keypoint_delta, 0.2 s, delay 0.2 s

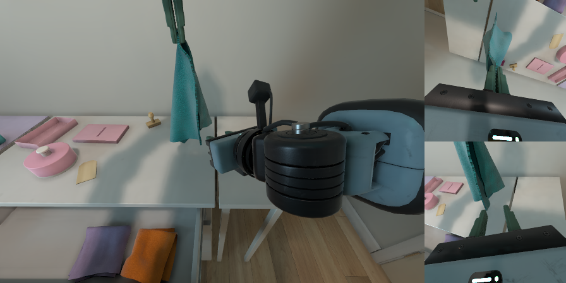R 18 230 265, -35 50 79, 92 0 40, 36. L -67 48 365, 0 97 24, -99 2 -10, 3. Base. Head 0 42. Camera 1243, 0 67 74, 100 0 0

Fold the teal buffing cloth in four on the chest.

L500500500504500500496500500 B500500500
